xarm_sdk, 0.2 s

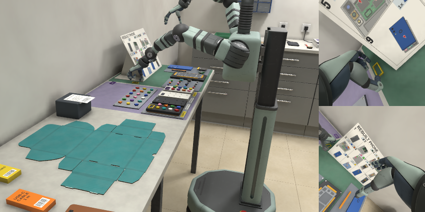R 487 -282 329, 0 0 -100, 100 0 0, 81, tips 13 -10 103, 18 89 104, 3 90 105, -11 90 102. L 640 -29 10, -1 -1 -100, -100 0 1, 30, tips 13 -10 91, 13 -69 92, 5 -36 62, -9 -34 55. Base. Camera 23 1685 557, 24 -90 -36, -96 -27 4
right.set_servo_cartesian([486.8, -281.7, 329.1, -179.9, -0.1, 90.0])
right.set_gripper_position(850)
right.move_thumb(12.5, -10.3, 103.3)
right.move_index(17.8, 89.0, 104.3)
right.move_middle(3.3, 89.6, 105.3)
right.move_ring(-10.6, 89.9, 102.2)
left.set_servo_cartesian([640.4, -29.4, 9.7, 179.5, -0.4, -89.9])
left.set_gripper_position(318)
left.move_thumb(13.2, -10.0, 91.1)
left.move_index(13.0, -69.2, 91.7)
left.move_middle(4.8, -36.4, 62.1)
left.move_ring(-8.6, -33.9, 55.2)
base.move(0.0, 0.0, 0.0)

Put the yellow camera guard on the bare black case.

right.set_servo_cartesian([486.8, -281.7, 329.1, -179.9, 0.0, 90.0])
left.set_servo_cartesian([640.6, -28.1, 0.9, 179.5, -0.4, -91.7])
left.set_gripper_position(322)
left.move_thumb(13.2, -9.8, 91.1)
left.move_index(13.0, -69.3, 91.7)
left.move_middle(4.8, -37.1, 62.1)
left.move_ring(-8.6, -33.2, 55.3)
base.move(0.0, 0.1, 0.0)
